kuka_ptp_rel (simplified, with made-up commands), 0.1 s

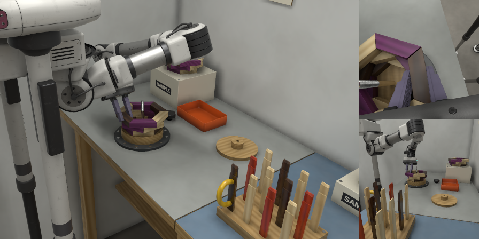R joints 22 108 -98 141 -70 103 -154, 454 98 958, 1 -57 -82, -100 -1 -1, 25. Torso joints 670. Base. Camera -135 -939 1587, 55 69 -47, 80 -60 5

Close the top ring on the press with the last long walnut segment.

PTP_REL {A1 0.01, A2 0.02, A3 0.06, A4 0.06, A5 0.04, A6 0.01, A7 0.06}
GRIP(0.4)
